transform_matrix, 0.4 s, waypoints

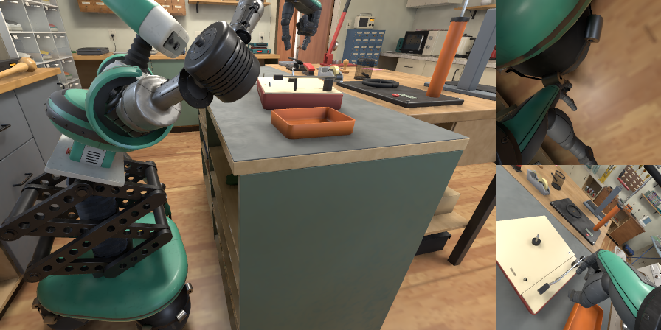R 564 -255 1036, -1 1 -100, 100 -2 -1, 22, tips 15 21 125, 15 73 126, 7 44 74, -10 40 66, -21 39 59. L 183 366 142, 11 74 -66, 11 65 75, 96, tips 17 37 107, 22 -130 107, 4 -74 125, -13 -131 104, -30 -124 85. Base. Camera 140 -853 1057, 38 80 -47, 90 -43 1
right matrix: 0.019 1.000 -0.007 0.564 1.000 -0.019 0.014 -0.255 0.014 -0.007 -1.000 1.036; gripper: 0.022; thumb: 0.015 0.021 0.125; index: 0.015 0.073 0.126; middle: 0.007 0.044 0.074; ring: -0.010 0.040 0.066; little: -0.021 0.039 0.059
left matrix: -0.988 0.108 0.108 0.183 0.153 0.651 0.743 0.366 0.010 0.751 -0.660 0.142; gripper: 0.096; thumb: 0.017 0.037 0.107; index: 0.022 -0.130 0.107; middle: 0.004 -0.074 0.125; ring: -0.013 -0.131 0.104; little: -0.030 -0.124 0.085
base: 0.000 0.000 0.000

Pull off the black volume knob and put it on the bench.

right matrix: 0.019 1.000 -0.007 0.564 1.000 -0.019 0.014 -0.255 0.014 -0.007 -1.000 1.035; gripper: 0.021
left matrix: -0.988 0.105 0.112 0.185 0.153 0.657 0.738 0.366 0.004 0.746 -0.666 0.152; thumb: 0.017 0.037 0.106; index: 0.021 -0.129 0.107; middle: 0.004 -0.075 0.125; ring: -0.012 -0.131 0.104; little: -0.031 -0.125 0.083
